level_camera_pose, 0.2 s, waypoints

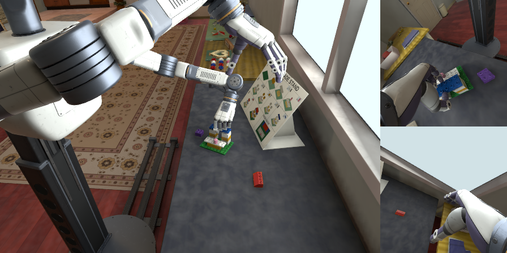R 139 243 573, 0 100 0, 95 0 -31, 96, tips 15 -12 123, 21 106 124, 4 106 125, -13 107 122, -28 104 102. L 99 667 928, -3 100 5, 49 -3 87, 18, tips 16 -23 107, 17 -65 108, 6 -45 63, -10 -43 56, -22 -42 50. Base. Camera 734, -3 57 82, 100 6 0
R535561393500600500595500469096t500500500i500500500m500500500r500500500l500500500 L525667482497600505549497587018t500500500i500500500m500500500r500500500l500500500 B500500500

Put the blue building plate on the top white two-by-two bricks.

L525668482497600505549497587002t499498498i501505498m500501500r500501501 B500499500
